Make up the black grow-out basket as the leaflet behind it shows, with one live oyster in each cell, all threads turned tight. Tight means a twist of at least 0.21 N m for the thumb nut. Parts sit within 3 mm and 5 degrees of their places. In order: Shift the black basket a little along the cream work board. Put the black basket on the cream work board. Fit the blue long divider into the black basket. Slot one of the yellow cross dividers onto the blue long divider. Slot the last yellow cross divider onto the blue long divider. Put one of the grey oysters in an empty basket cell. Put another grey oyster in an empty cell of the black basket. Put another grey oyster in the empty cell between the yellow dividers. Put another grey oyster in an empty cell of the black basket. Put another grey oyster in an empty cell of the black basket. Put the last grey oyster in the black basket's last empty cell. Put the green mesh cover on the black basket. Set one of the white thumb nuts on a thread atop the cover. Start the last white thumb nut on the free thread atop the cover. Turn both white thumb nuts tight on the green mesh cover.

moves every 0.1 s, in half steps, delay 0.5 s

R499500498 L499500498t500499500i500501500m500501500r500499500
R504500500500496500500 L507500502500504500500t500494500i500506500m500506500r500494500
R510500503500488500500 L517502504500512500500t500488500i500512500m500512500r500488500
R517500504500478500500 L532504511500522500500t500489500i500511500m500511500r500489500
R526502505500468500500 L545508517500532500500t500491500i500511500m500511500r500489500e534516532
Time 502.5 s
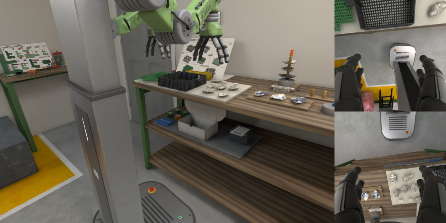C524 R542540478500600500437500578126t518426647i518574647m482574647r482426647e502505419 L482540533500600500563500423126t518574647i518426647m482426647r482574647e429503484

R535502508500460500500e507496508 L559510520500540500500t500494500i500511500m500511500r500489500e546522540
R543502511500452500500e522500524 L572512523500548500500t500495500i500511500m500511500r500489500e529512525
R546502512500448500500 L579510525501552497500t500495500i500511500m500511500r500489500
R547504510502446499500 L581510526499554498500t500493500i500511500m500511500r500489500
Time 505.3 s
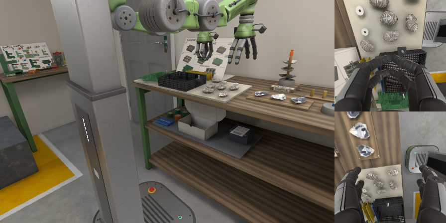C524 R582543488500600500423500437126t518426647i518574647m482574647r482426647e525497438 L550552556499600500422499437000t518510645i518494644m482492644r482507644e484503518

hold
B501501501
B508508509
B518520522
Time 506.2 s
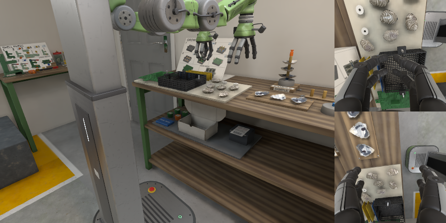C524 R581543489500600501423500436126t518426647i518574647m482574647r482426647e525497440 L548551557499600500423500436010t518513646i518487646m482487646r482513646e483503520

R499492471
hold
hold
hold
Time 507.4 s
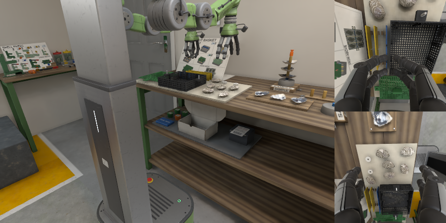C524 R575543525500600500431500428126t518426647i518574647m482574647r482426647e525497468 L535552589500600499431499428010t518513646i518487646m482487646r482513646e474503542

E433490
E421489
E433491
hold
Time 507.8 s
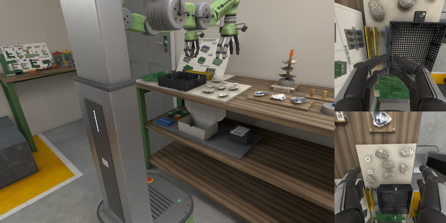C524 R575543523500600500431500428126t518426647i518574647m482574647r482426647e525497467 L535551587500600500430500428010t518513646i518487646m482487646r482513646e474503542

hold
hold
hold
hold
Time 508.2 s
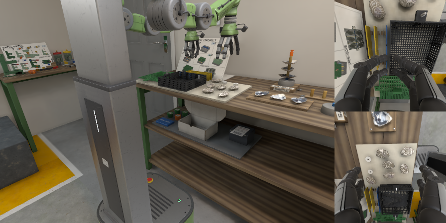C524 R575543524500600500431500428126t518426647i518574647m482574647r482426647e525497467 L535552588500600500430500428010t518513646i518487646m482487646r482513646e474503542

hold
hold
R499502498 L499502498
R499514498e502516503 L499514498e502514503
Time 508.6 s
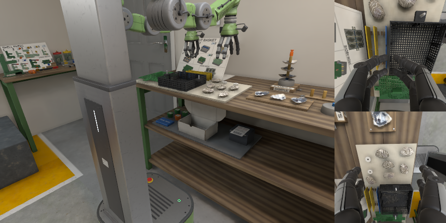C524 R575543524500600500431500428126t518426647i518574647m482574647r482426647e525497467 L535551587500600500430500428010t518513646i518487646m482487646r482513646e474503542

R499530498e502532503 L497530500e501532502
R497546500e501544502 L497544500e501544502
R497550500e501548502 L499552498e501546502
R499548498e501548502 L499550498e501546502
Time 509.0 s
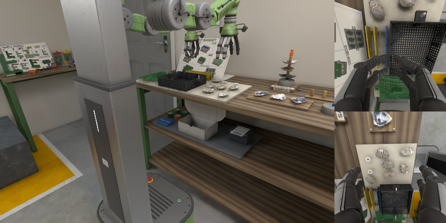C524 R575543524500600500431500428126t518426647i518574647m482574647r482426647e525497467 L535551588500600500430500428010t518513646i518487646m482487646r482513646e474503542

R499544498e502546503 L499542498e501546502
R499532498e502538503 L497530500e502540503
R497516500e502522503 Le502522503
L499502498
